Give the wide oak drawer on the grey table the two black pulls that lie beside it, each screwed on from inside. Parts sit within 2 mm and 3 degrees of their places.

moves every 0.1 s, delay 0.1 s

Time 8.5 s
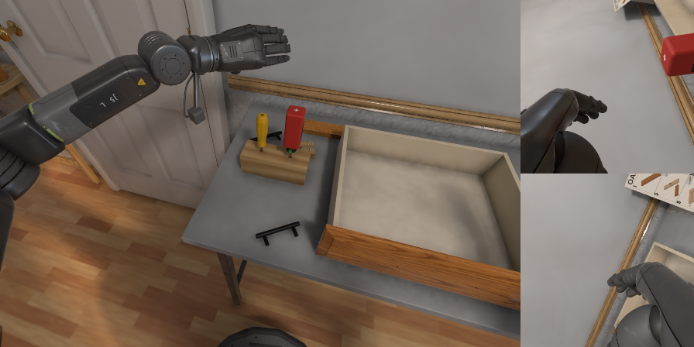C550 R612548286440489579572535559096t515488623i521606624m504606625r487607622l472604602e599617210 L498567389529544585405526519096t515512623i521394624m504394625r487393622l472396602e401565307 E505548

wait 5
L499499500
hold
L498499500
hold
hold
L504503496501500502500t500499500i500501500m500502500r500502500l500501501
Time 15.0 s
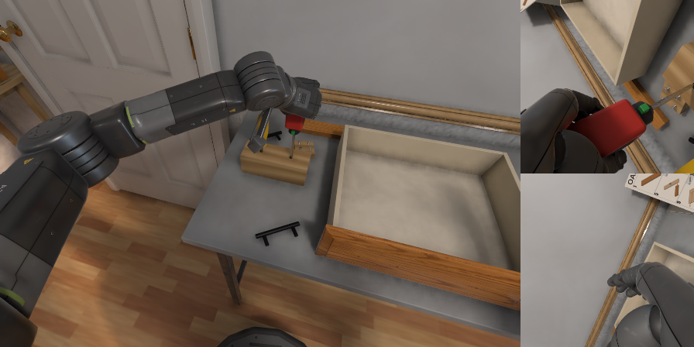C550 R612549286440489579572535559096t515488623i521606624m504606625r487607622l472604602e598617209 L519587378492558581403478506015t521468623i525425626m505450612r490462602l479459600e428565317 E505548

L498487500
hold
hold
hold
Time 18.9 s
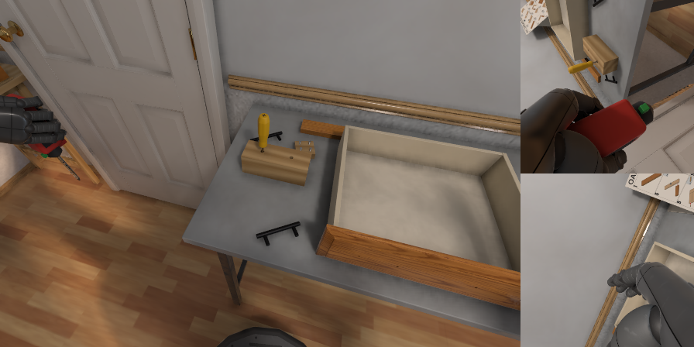C550 R612548286440489579573535559096t515488623i521606624m504606625r487607622l472604602e599617210 L391579349499555583404476515015t521468623i525425626m505450612r490462602l479459600e362547239 E505548

hold
hold
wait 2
Ri499500500m500493500r500499500
Ri497500500m500467494r500480501l501492504
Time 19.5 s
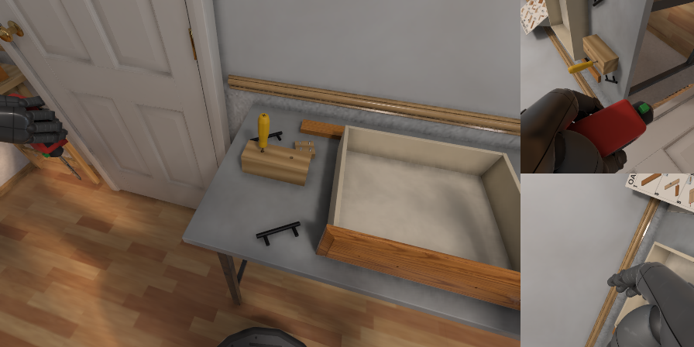C550 R612549286440489579573535559096t515488623i521606624m504606625r487607622l472604602e599617210 L392579349499555583404476515015t521468623i525425626m505450612r490462602l479459600e362547240 E505548

Ri495500500m501444473r501448487l503463506
Ri495500500m502449457r502437457l507439486
Rm501471460r502457447l506446461
Rr502485460l505472455
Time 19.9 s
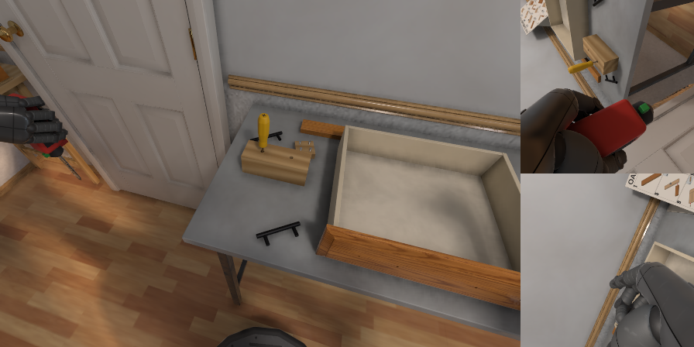C550 R612549286440489579572535559072t515488623i516605624m505545586r489541584l478544590e599617210 L392579349499555583404476515015t521468623i525425626m505450612r490462602l479459600e362547240 E505548

Rr501499486l501496473
Rm501500494r500500498l500500491
Rr500500498
Rr500501497l500500498
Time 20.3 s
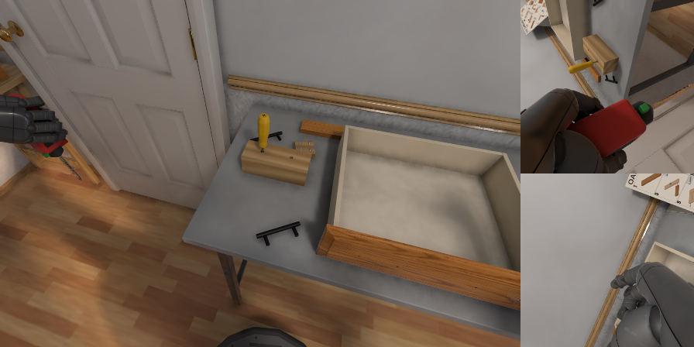C550 R612549286440489579573535559072t515488623i515605624m506544575r490540569l479539563e599617210 L392579349499555583404476515015t521468623i525425626m505450612r490462602l479459600e362547240 E505548

Rr500500498
Rr500500498l500500498
Rr500500499l500500498
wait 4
R501499503
R501498506501500498500
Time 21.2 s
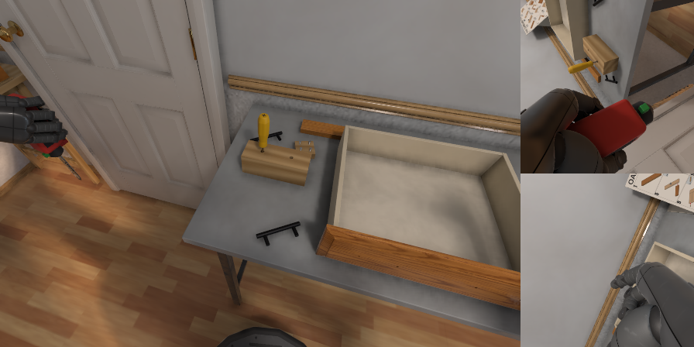C550 R612548286440489579573535559072t515488623i515605624m507544574r490540566l478539560e599617210 L392579349499555583404476515015t521468623i525425626m505450612r490462602l479459600e362547240 E505548

R500496510502499497500
R499494515503499495500
R497491520504499493500
R496488525505499491500
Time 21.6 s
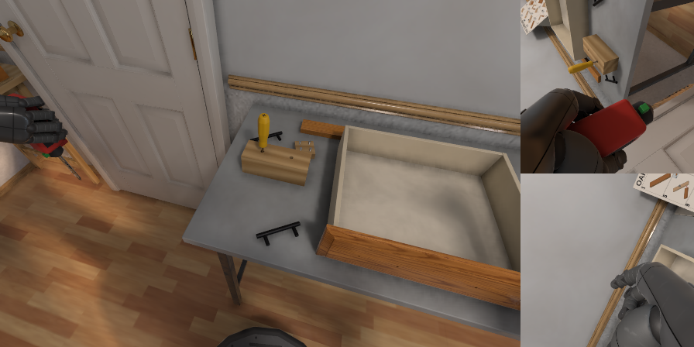C550 R612546291439490578574528561072t515488623i515605624m507544574r490540566l478539560e601617213 L392579349499555583404476515015t521468623i525425626m505450612r490462602l479459600e362547240 E505548

R494486529507499489500
R491484532508499487500e514492514
R488483534508499485500
R484481536509499483500
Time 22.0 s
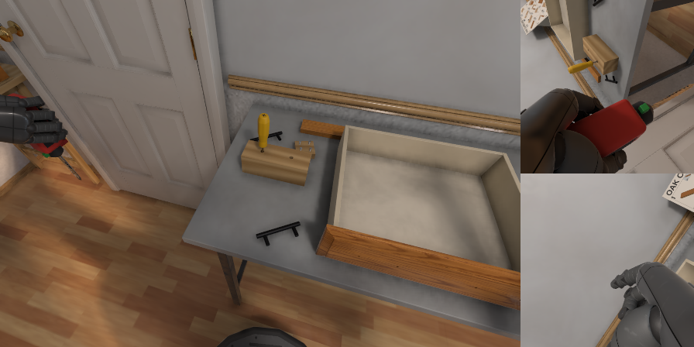C550 R608541302436493576576510565072t515488623i515605624m507544574r490540566l478539560e607614218 L392579349499555583404476515015t521468623i525425626m505450612r490462602l479459600e362547239 E505548

R480481537510499481500
R475480538512498479500
R470481538512498477500e518483520
R466481537514498475500e519481519
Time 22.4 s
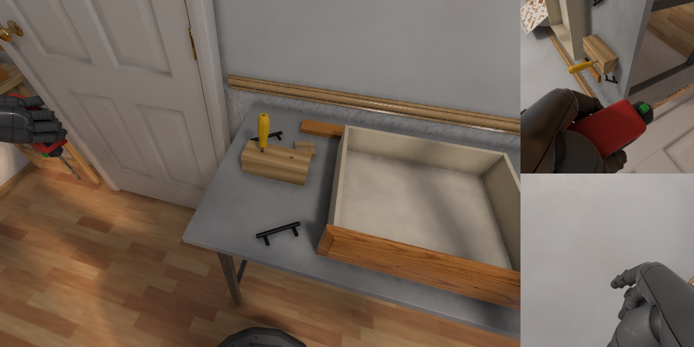C550 R599534315433500574573481566072t515488623i515605624m507544574r490540566l478539560e613609226 L392579349499555583404476515015t521468623i525425626m505450612r490462602l479459600e362547239 E505548

R461484534514499473500e519479518
R457487530516498472500e518479518
R453490526516497470500e518477517
R451495522517496470500e516476516
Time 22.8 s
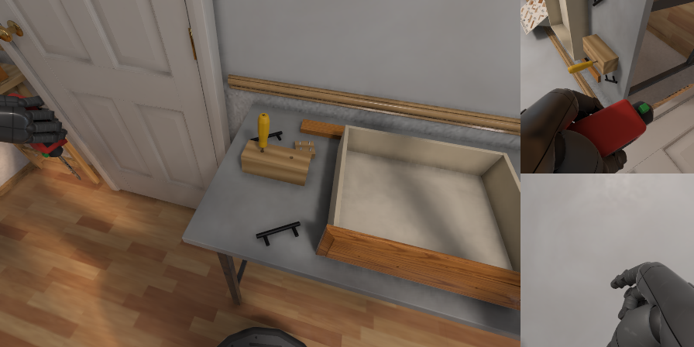C550 R583529327432510573557445561072t515488623i515605624m507544574r490540566l478539560e620600232 L392579349499555583404476515015t521468623i525425626m505450612r490462602l479459600e362547239 E505548

R449499518518496469500e516475515
R449506513518495469500e514475512
R449510508519494469500e514474510
R449513501521492470500e513474507
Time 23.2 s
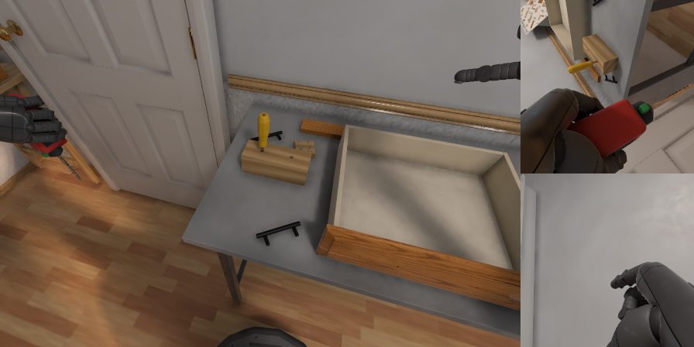C550 R566530332434520573530418549072t515488623i515605624m507544574r490540566l478539560e625593237 L392579349499555583404476515015t521468623i525425626m505450612r490462602l479459600e362547239 E505548

R449516492524488473500e512476504
R450520483524485475500
R453526475523482477500
R457531470521481478500e508482500
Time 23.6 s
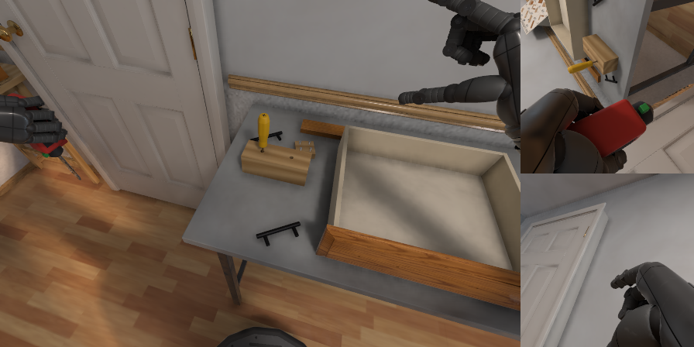C550 R544538327430522568488403520072t515488623i515605624m507544574r490540566l478539560e629583239 L392579349499555583404476515015t521468623i525425626m505450612r490462602l479459600e362547239 E505548

R462536467519479479500e508482499
R468539465516479480500e506483500
R475541465513479482500
R482540466510481484500
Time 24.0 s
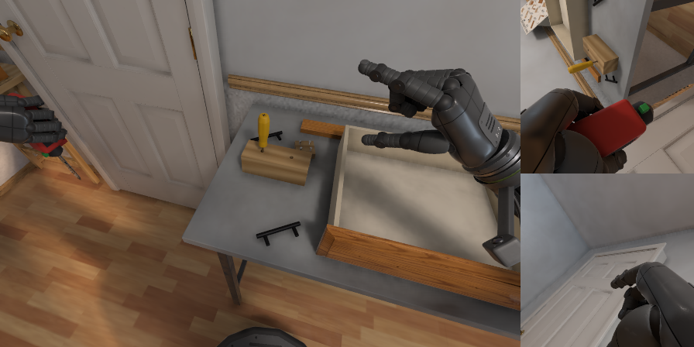C550 R531552314421528554462408492072t515488623i515605624m507544574r490540566l478539560e632578239 L392579349499555583404476515015t521468623i525425626m505450612r490462602l479459600e362547239 E505548

R487537468509482486500
R491533470507484488500
R495529474505486490500
R498523479503489492500
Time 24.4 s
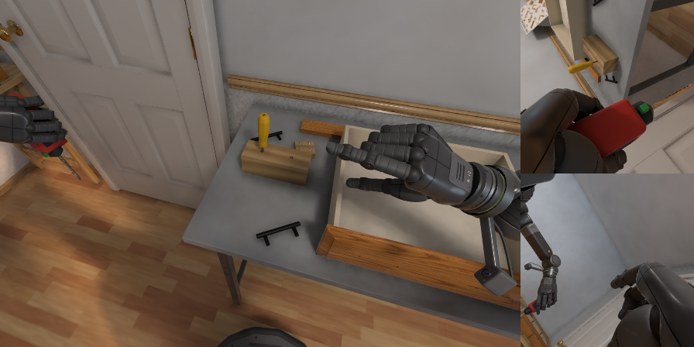C550 R527564304416535542452416475072t515488623i515605624m507544574r490540566l478539560e633575238 L392579349499555583404476515015t521468623i525425626m505450612r490462602l479459600e362547239 E505548

R500516485502492494500
R501510491501495496500
hold
R501501499
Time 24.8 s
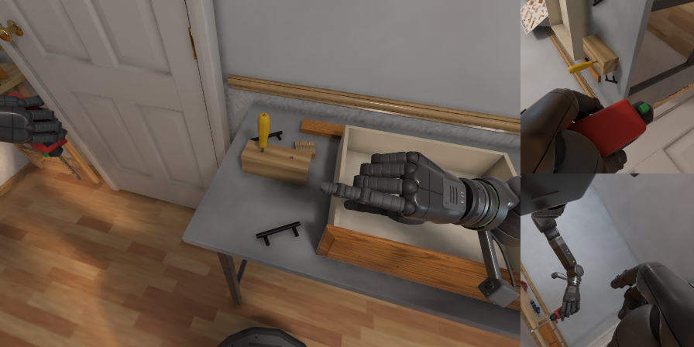C550 R526570298415540535449420469072t515488623i515605624m507544574r490540566l478539560e633573237 L392579349499555583404476515015t521468623i525425626m505450612r490462602l479459600e362547239 E505548

hold
hold
hold
hold
R502499501
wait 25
R500496502499499497500
R498495506498498494500
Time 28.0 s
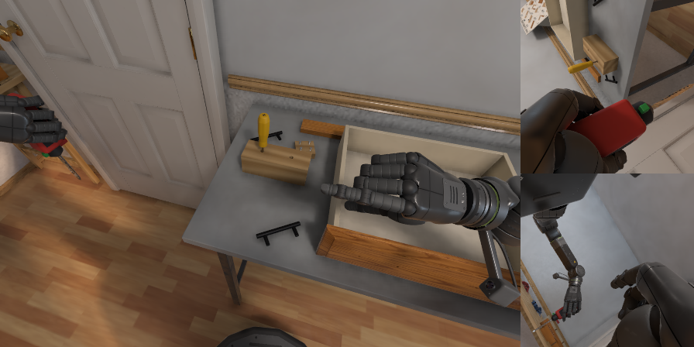C550 R526570298415540535449420469072t515488623i515605624m507544574r490540566l478539560e633573237 L392579349499555583404476515015t521468623i525425626m505450612r490462602l479459600e362547239 E505548

R494503513495497489500
R490517519493496485500
R487529523492496483500
R485536525492495482500
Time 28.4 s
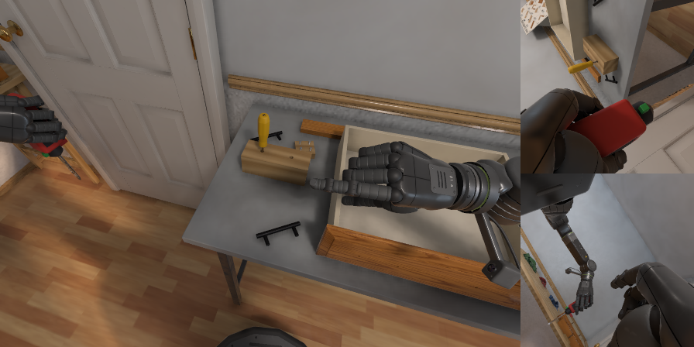C550 R523573303421555528439427471072t515488623i515605624m507544574r490540566l478539560e631573249 L392579349499555583404476515015t521468623i525425626m505450612r490462602l479459600e362547239 E505548

R485542525492495481500
R485545526492495480500
R486547525492495480500
R487547524492495480500 L501498499
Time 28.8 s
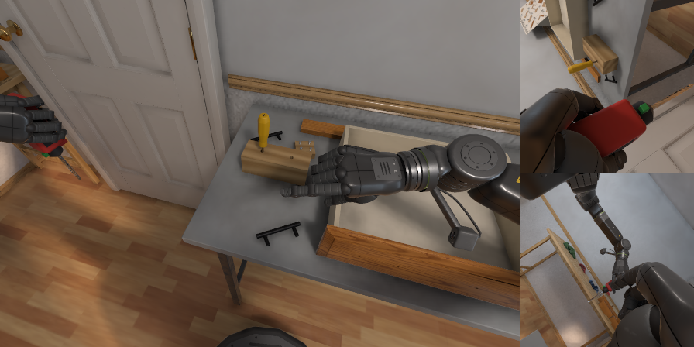C550 R518590312436575516424440473072t515488623i515605624m507544574r490540566l478539560e624575266 L392579349499555583404476515015t521468623i525425626m505450612r490462602l479459600e362547239 E505548

R489543521492495480500
R491537517492496480500
R493527512491496481500
R494520507491496481500
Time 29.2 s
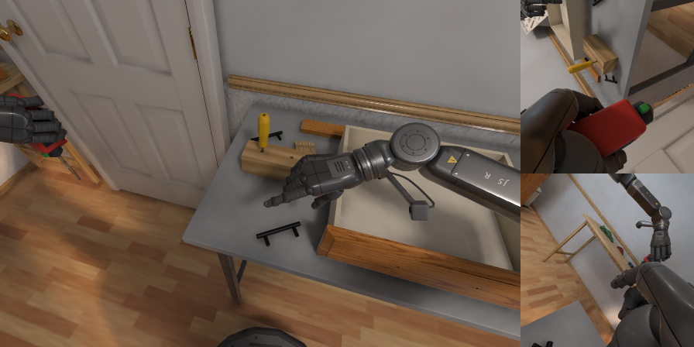C550 R514607318456590504413458474072t515488623i515605624m507544574r490540566l478539560e615573280 L392579349499556583404476515015t521468623i525425626m505450612r490462602l479459600e362547239 E505548

R495514504490496482500
R495514503490495482500
R494516503489495482500
R493519503490495482500
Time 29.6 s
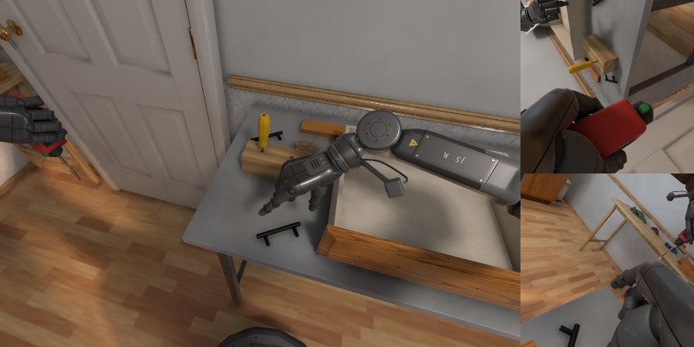C550 R513613320475596491407474473072t515488623i515605624m507544574r490540566l478539560e608570288 L392579349499555583404476515015t521468623i525425626m505450612r490462602l479459600e362547239 E505548

R494526503490496482500
R495532502491496483500
R496533501493497488500
R498527500496498493500
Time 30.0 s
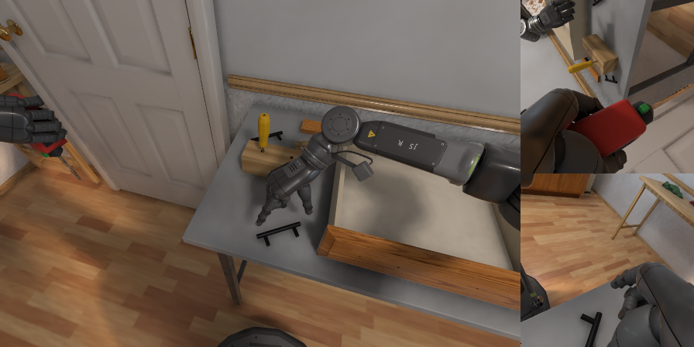C550 R511624321501597476405494469072t515488623i515605624m507544574r490540566l478539560e593570298 L392579349499556583404476515015t521468623i525425626m505450612r490462602l479459600e362547239 E505548

R500516500
R501507499500500499500
hold
hold
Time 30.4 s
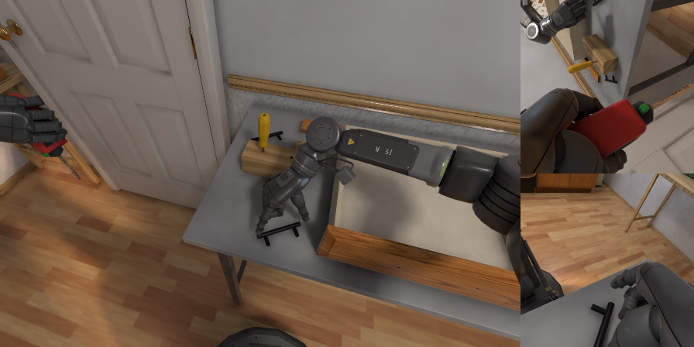C550 R511630321506596473405497469072t515488623i515605624m507544574r490540566l478539560e591571299 L392579349499555583404476515015t521468623i525425626m505450612r490462602l479459600e362547239 E505548

hold
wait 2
R501498499
hold
hold
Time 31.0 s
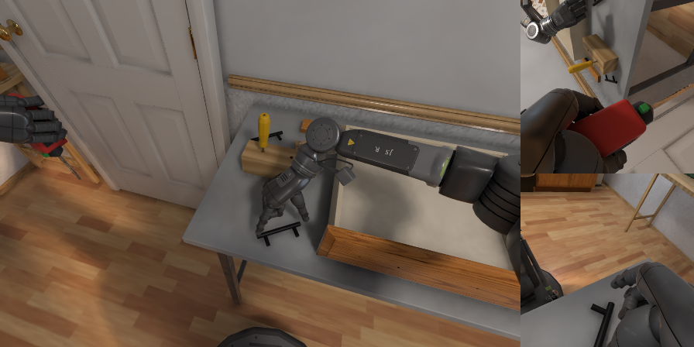C550 R511630321506596473405497469072t515488623i515605624m507544574r490540566l478539560e591571299 L392579349499555583404476515015t521468623i525425626m505450612r490462602l479459600e362547239 E505548

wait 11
R500507499
R500515498
R500522498499500500500
R501523498
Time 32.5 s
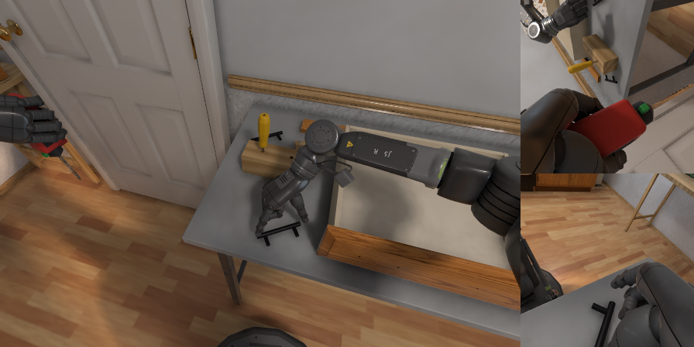C550 R511632320506596473405497469072t515488623i515605624m507544574r490540566l478539560e591573299 L392579349499555583404476515015t521468623i525425626m505450612r490462602l479459600e362547239 E505548

R501520498
R501515499
R501512499
R501511500
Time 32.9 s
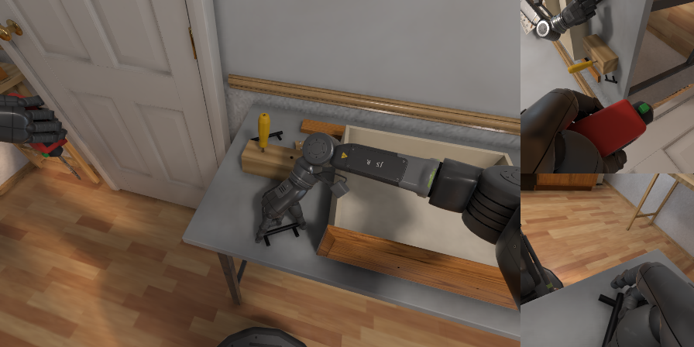C550 R511640320506596472405497469072t515488623i515605624m507544574r490540566l478539560e589577298 L392579349499555583404476515015t521468623i525425626m505450612r490462602l479459600e362547239 E505548

R501507499
hold
hold
hold
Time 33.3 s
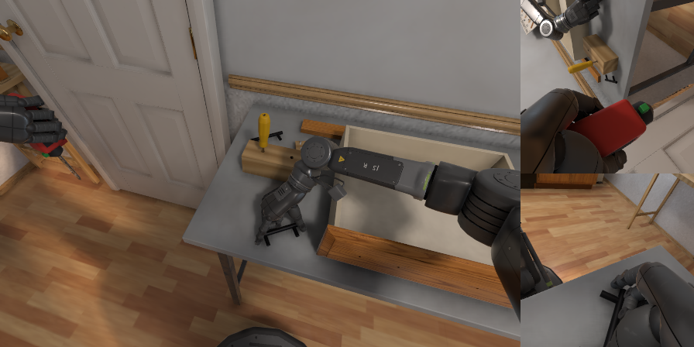C550 R511642320506596473405497469073t516486623i515605624m507544574r490540566l478539560e588578299 L392579349499555583404476515015t521468623i525425626m505450612r490462602l479459600e362547239 E505548

R502502499t498502501
hold
R502501499t499507502i500490502
R502499499t499512502
Rt499514502i500491501
Rt499514501i500494500
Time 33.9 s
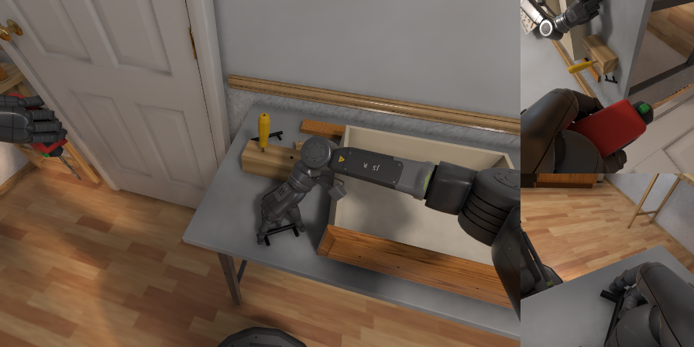C550 R511642320506596473405498469065t516491623i515597625m507544574r490540566l478539560e588577298 L392579349499555583404476515015t521468623i525425626m505450612r490462602l479459600e362547239 E505548

Rt499507502i500495500
Rt499510503i500487502m500500499r500500499l501500498
Rt499526503i501475501m500500497r500500497l501500497
Rt500541502i502465498
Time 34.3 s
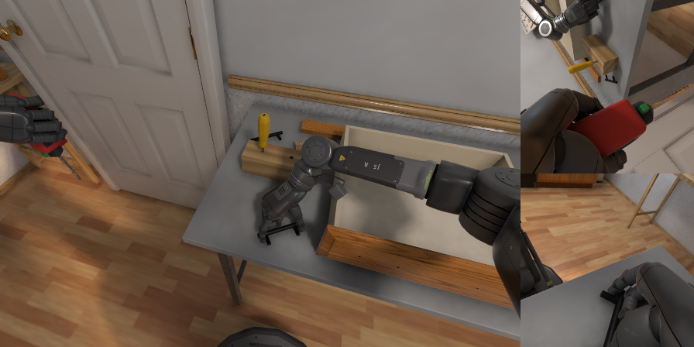C550 R511642320507596473405498469060t516493625i515591626m507544573r490540565l479539559e588577299 L392579349499555583404476515015t521468623i525425626m505450612r490462602l479459600e362547239 E505548

Rm500500497r500500497l501500497
Rt500540501m500500497r500500497
Rt500538501m500500497l501500497
Rm500500497r500500497
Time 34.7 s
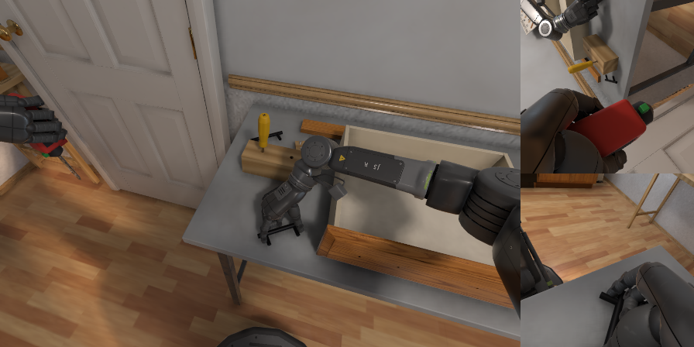C550 R511642320507596473405498469058t516495625i515590626m507544569r490540561l479539556e588577299 L392579349499555583404476515015t521468623i525425626m505450612r490462602l479459600e362547239 E505548

Ri503467497m500500497l500500498
Rt500536501i503469497m500500497r500501497l500500498
R501500498t500533502i502471498m500500497l500501498
R501499498t499531502i501474498m500500497
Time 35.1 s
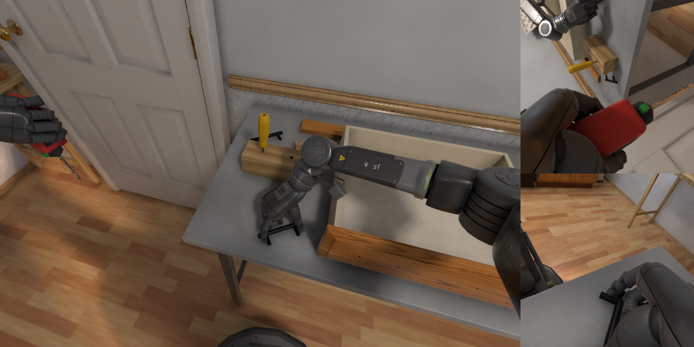C550 R511642321507596473405498469058t516495625i516590626m507544566r490540559l479539554e588577299 L392579349499555583404476515015t521468623i525425626m505450612r490462602l479459600e362547239 E505548

Rt500529502i501475499m500501498r499501498l500501499
R500498499t500528502i501476499l500501499
Rt500527502i501477499m500501499r499501499
R500498499r500502499l500501499
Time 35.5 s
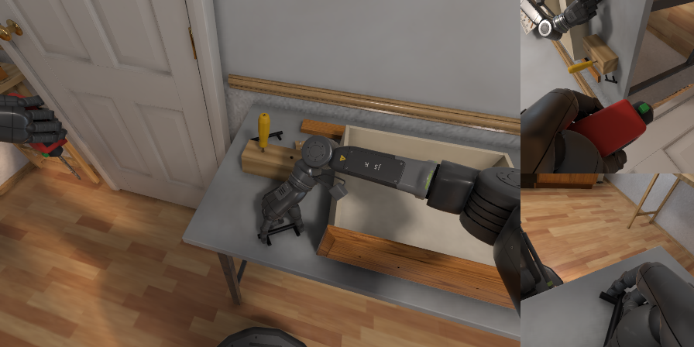C550 R511641320506596473405497469058t515495625i515591626m507545563r490541556l479541552e589577298 L392579349499555583404476515015t521468623i525425626m505450612r490462602l479459600e362547239 E505548

R501497499
R501495499t501525502
R501492499
R501488500t501524502
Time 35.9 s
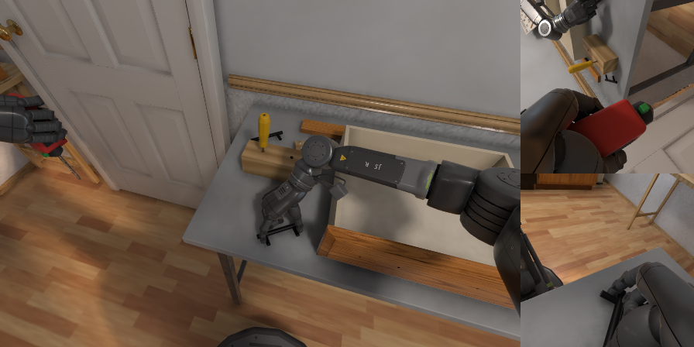C550 R511641320506596473405497469057t515496625i515592626m507545563r490543556l478541551e589577298 L392579349499555583404476515015t521468623i525425626m505450612r490462602l479459600e362547239 E505548

R501483500
R501477500
R501469499
R501462499
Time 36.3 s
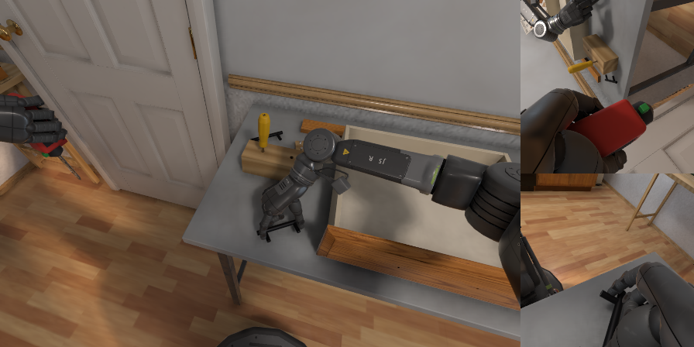C550 R511634320506596473405497469057t515496625i515592626m507545563r490543556l478541551e591573299 L392579349499555583404476515015t521468623i525425626m505450612r490462602l479459600e362547239 E505548

R501456499
R501455499
R501455499
R501456499
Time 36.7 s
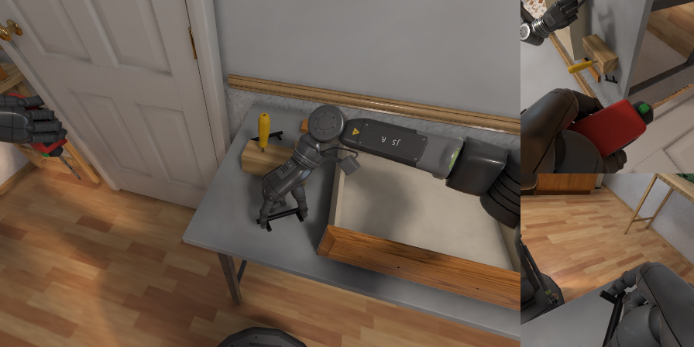C550 R511620320506596473405497469057t515496625i515592626m507545563r490543556l478541551e592567299 L392579349499555583404476515015t521468623i525425626m505450612r490462602l479459600e362547239 E505548

R501455500t500523502i502476500
R501457499
R501463499
R501472499
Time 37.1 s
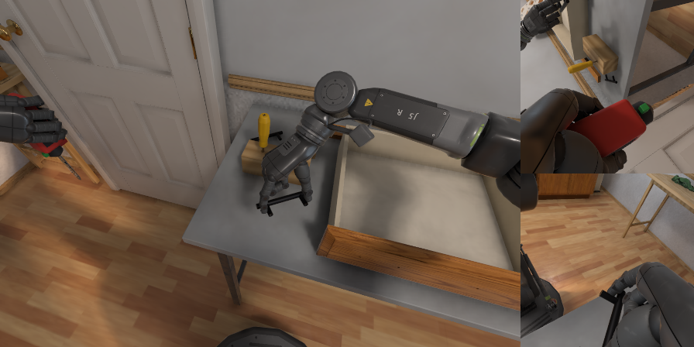C550 R511604320506596473405497469057t515496625i515592626m507545563r490543556l478541551e593559300 L392579349499555583404476515015t521468623i525425626m505450612r490462602l479459600e362547239 E505548

R501484499
hold
hold
hold
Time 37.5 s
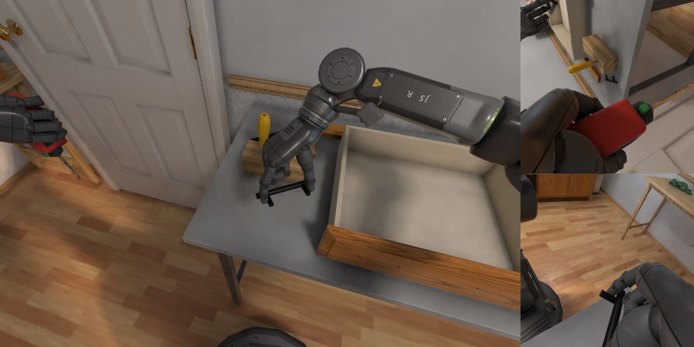C550 R511597320506596473405497469057t515496625i515592626m507545563r490543556l478541551e594556300 L392579349499555583404476515015t521468623i525425626m505450612r490462602l479459600e362547239 E505548

hold
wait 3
L501488499
L501478499
L501471499
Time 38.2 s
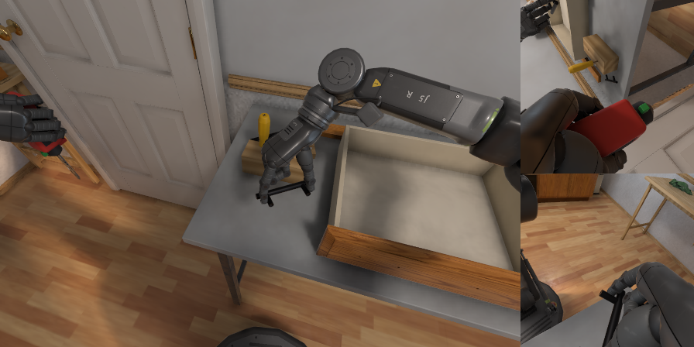C550 R511597320506596473405497469057t515496625i515592626m507545563r490543556l478541551e594556300 L392577349499555583404476515015t521468623i525425626m505450612r490462602l479459600e362547239 E505548

L502473498
L501482499
R501499499 L501491499
hold
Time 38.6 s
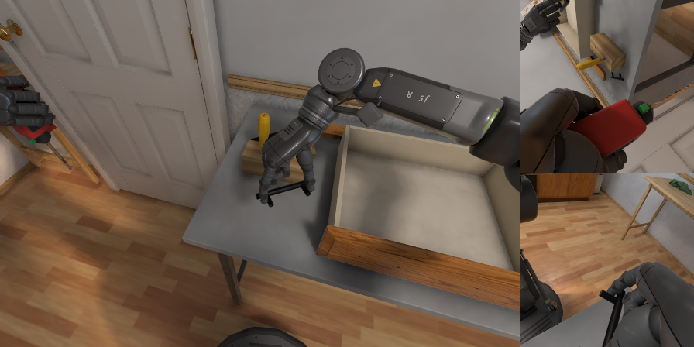C550 R511597320506596473405497469057t515496625i515592626m507545563r490543556l478541551e593556300 L392569349499556583404476515015t521468623i525425626m505450612r490462602l479459600e362547240 E505548

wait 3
Rt501522502 L502497497
hold
L502497497
hold
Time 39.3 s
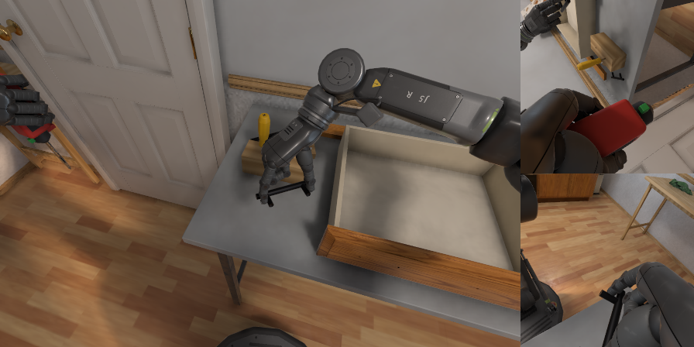C550 R511597320506596473405497469057t516496625i515592626m507545563r490543556l478541551e594556300 L392569348499555583404476515015t521468623i525425626m505450612r490462602l479459600e362547239 E505548

hold
hold
B500501497
B500502489
B499504480
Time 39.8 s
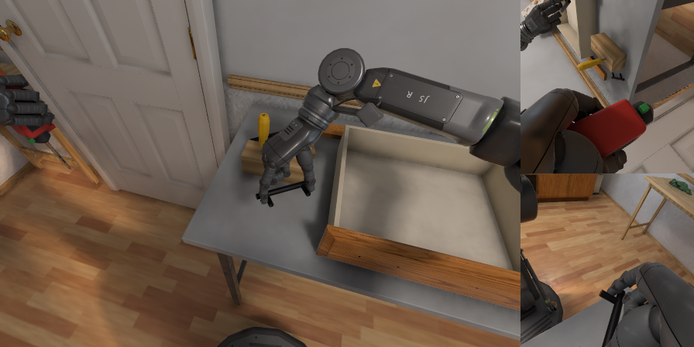C550 R511597320506596473405497469057t516496625i515592626m507545563r490543556l478541551e593556301 L392569348499555583404476515015t521468623i525425626m505450612r490462602l479459600e362547239 E505548

B499505470
B499507461
B499508453
B499510445
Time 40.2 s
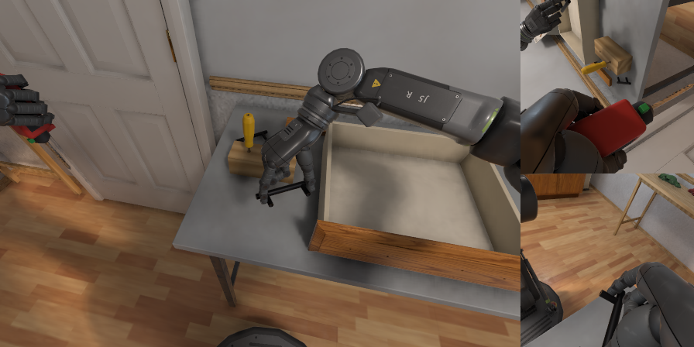C550 R511597320506596473405497469057t516496625i515592626m507545563r490543556l478541551e593556301 L392569348499555583404476515015t521468623i525425626m505450612r490462602l479459600e362547239 E505548

R501499499 B499511437
B499513431
B498514425
B498515420
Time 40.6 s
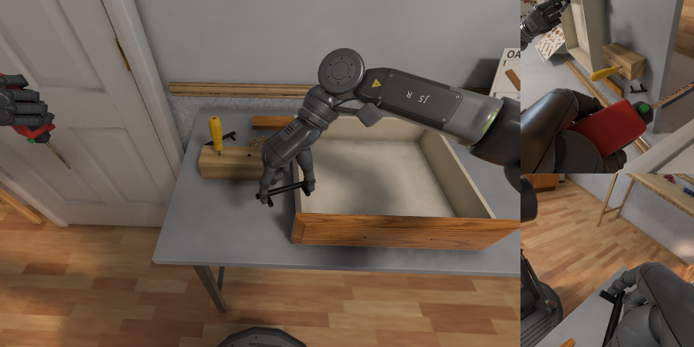C550 R511597320506596473405497469057t516496625i515592626m507545563r490543556l478541551e592556303 L392569348499555583404476515015t521468623i525425626m505450612r490462602l479459600e362547236 E505548

B499515418
B499515414
B499516412
B499516412
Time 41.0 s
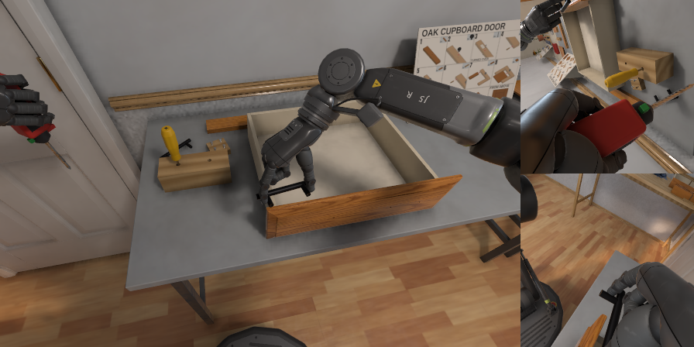C550 R511597320506596473405497469057t516496625i515592626m507545563r490543556l478541551e594556300 L392569348499556583404476515015t521468623i525425626m505450612r490462602l479459600e362547239 E505548

B499516413
B498515415
B498515417
B499515420
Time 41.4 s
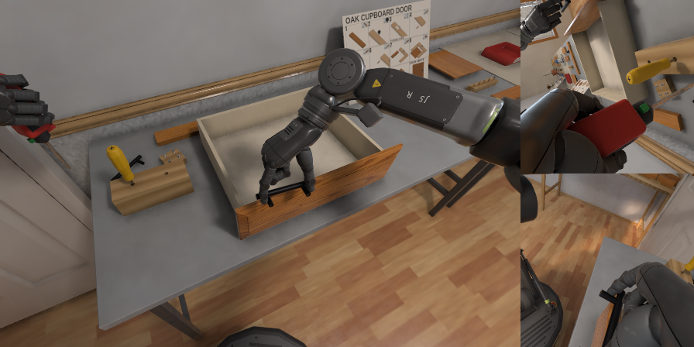C550 R511597320506596473405497469057t516496625i515592626m507545563r490543556l478541551e594556300 L392569348499556583404476515015t521468623i525425626m505450612r490462602l479459600e362547239 E505548

B499514425
B499512431
B499511438
L502497498 B499510444
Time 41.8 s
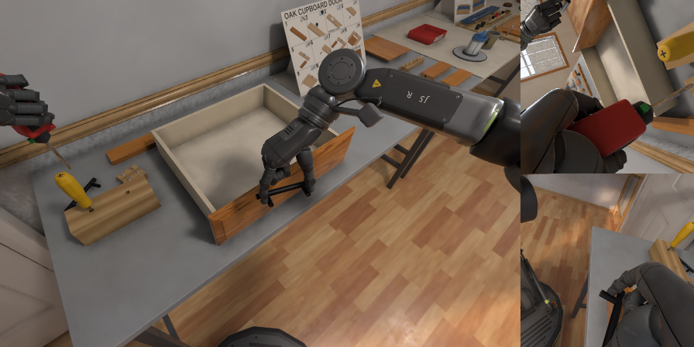C550 R511597320506596473405497469057t516496625i515592626m507545563r490543556l478541551e594556300 L392569348499556583404476515015t521468623i525425626m505450612r490462602l479459600e362547239 E505548

Rt502521502i501475499 B499509453
B499507460
B499505469
B499504479
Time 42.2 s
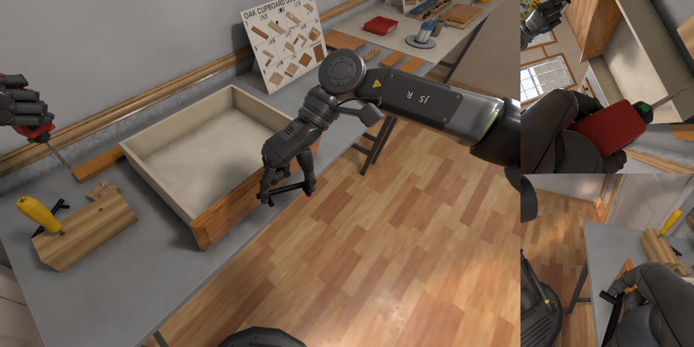C550 R511597320506596473405497469058t517495625i515591626m507545563r490543556l478541551e594556300 L392569348499556583404476515015t521468623i525425626m505450612r490462602l479459600e362547239 E505548

B500502489
Rt499522503
hold
hold
